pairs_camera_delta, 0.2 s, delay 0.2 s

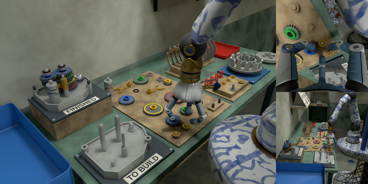R 156 89 791, 2 86 52, -36 49 -79, 37, tips 0 -27 133, 23 14 133, -23 14 133. Base. Camera 528, -3 -86 -51

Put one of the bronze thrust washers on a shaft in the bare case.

position x=+5 y=+14 z=+8 rotation rx=+0.0 ry=+0.0 rz=+0.2 grip=+1 thumb thumb_x=+0 thumb_y=+0 thumb_z=+0 index index_x=+0 index_y=+0 index_z=+0 middle middle_x=+0 middle_y=+0 middle_z=+0 | base forward=+0 left=+0 turn_left=+0.0
